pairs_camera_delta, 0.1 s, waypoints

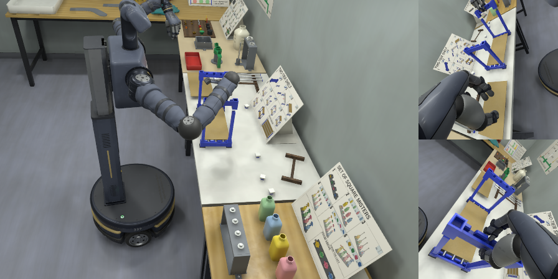R 56 -183 1711, -11 74 66, -4 -66 75, 15, tips 15 30 124, 24 60 126, 6 60 125, -10 42 56, -22 42 51. L -231 -637 2141, -7 77 63, -64 -52 57, 28, tips 15 -26 124, 23 -68 125, 7 -68 126, -10 -40 66, -21 -39 60. Base. Camera 1222, 8 -77 -63

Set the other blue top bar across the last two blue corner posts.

R: position x=-1 y=+3 z=+2 rotation rx=-0.4 ry=-0.6 rz=-0.4 grip=-14 thumb thumb_x=+2 thumb_y=+18 thumb_z=-6 index index_x=-2 index_y=-10 index_z=-3 middle middle_x=+0 middle_y=-7 middle_z=-3 ring ring_x=+0 ring_y=-1 ring_z=+1 little little_x=+0 little_y=+0 little_z=+0 | L: position x=+0 y=+0 z=+0 rotation rx=+0.2 ry=-0.2 rz=+0.7 grip=-1 thumb thumb_x=+1 thumb_y=+0 thumb_z=+0 index index_x=+0 index_y=+0 index_z=+0 middle middle_x=+1 middle_y=+0 middle_z=+0 ring ring_x=+0 ring_y=+0 ring_z=+0 little little_x=+1 little_y=+0 little_z=-1 | base forward=+0 left=+0 turn_left=+0.0
